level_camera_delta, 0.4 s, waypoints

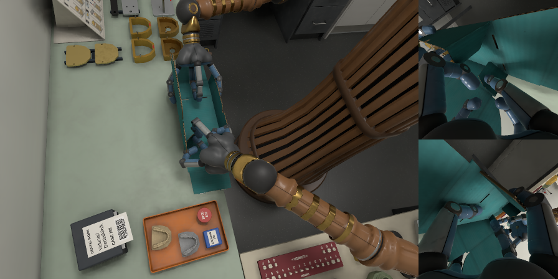R 49 741 493, 18 60 -78, 14 -80 -58, 33, tips 0 -32 178, 76 -7 184, 0 20 179, -88 1 178. L 47 727 314, -51 63 59, 42 78 -46, 15, tips 0 0 179, 35 0 132, 0 -34 132, -35 0 132. Base. Camera 1624, 11 91 40, 99 -12 0

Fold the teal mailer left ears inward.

R500505502496501498502t500498503i496501500m500500500r514495502 L476497511511480513499t500499500i500500500m501500500r501500500 B500500500
